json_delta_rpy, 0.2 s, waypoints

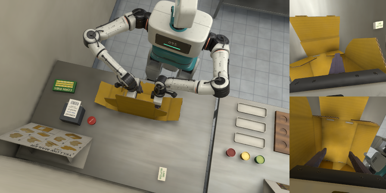R 420 -94 921, -3 22 -98, -99 -14 0, 95. L 457 36 930, 32 5 -95, 94 14 32, 0. Base. Camera 872 119 2272, -33 -13 -93, -37 93 0

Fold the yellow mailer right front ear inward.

{"right": {"position": {"x": -3.1, "y": -36.0, "z": 31.3}, "rotation": {"roll": -5.3, "pitch": -0.3, "yaw": 0.1}, "grip": 0.72}, "left": {"position": {"x": -2.7, "y": 0.1, "z": -8.2}, "rotation": {"roll": 0.0, "pitch": 0.9, "yaw": -0.2}}, "base": {"forward": 0.0, "left": -0.1, "turn_left": 0.0}}
